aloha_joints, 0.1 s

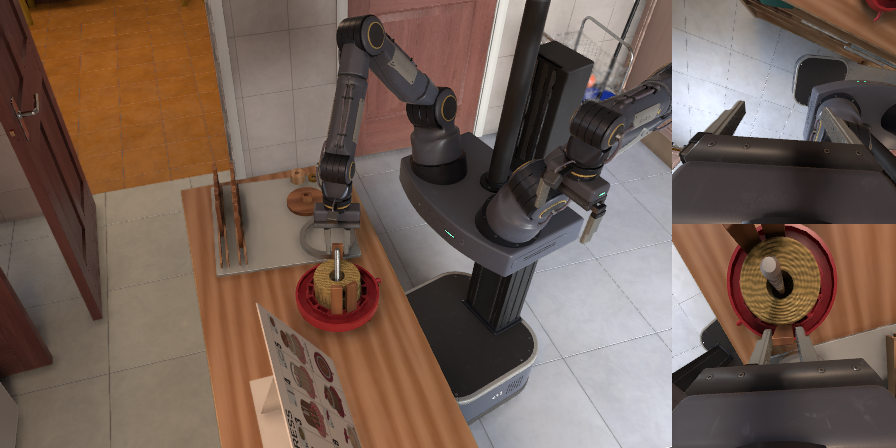R joints -16 43 5 101 -26 36 -17, 471 -24 136, 11 18 -98, 84 -54 -1, 33. L joints -4 -33 -10 110 -25 100 -9, 180 360 404, 0 0 -100, 0 -100 0, 110. Torso joints 531. Base. Camera 1014 874 1233, -37 -62 -69, -85 52 0
[-0.065, -0.581, -0.167, 1.926, -0.443, 1.740, -0.166, 1.00, -0.285, 0.756, 0.093, 1.769, -0.454, 0.626, -0.297, 0.30, 0.531, 0.000, 0.000, 0.000]

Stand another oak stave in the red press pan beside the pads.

[-0.064, -0.581, -0.167, 1.926, -0.443, 1.740, -0.165, 1.00, -0.289, 0.751, 0.091, 1.773, -0.457, 0.628, -0.294, 0.35, 0.531, 0.000, 0.000, 0.000]
